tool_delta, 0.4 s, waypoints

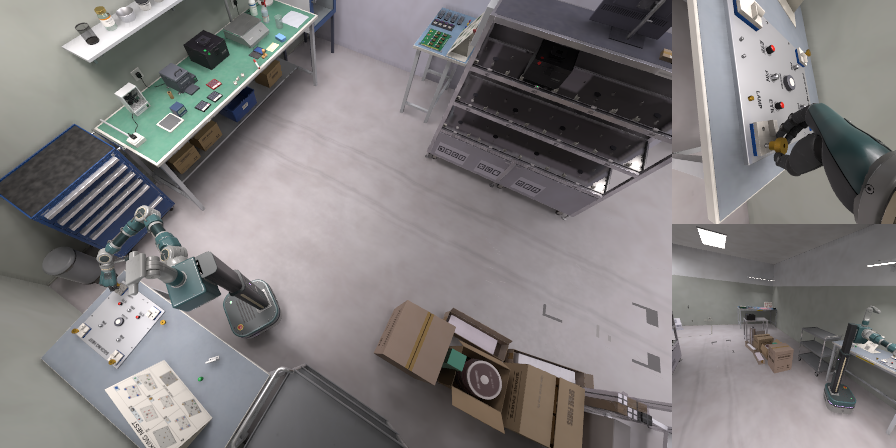R -1314 1667 363, -36 92 -12, 25 -3 -97, 18, tips 12 29 124, 23 63 125, 6 62 126, -10 43 56, -22 41 51. Base. Camera 2585, 1 91 42, 100 -1 0

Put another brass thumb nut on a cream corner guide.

R497501492500501499486t503513497i499494498m500493497r500499501l501499501 B500500500
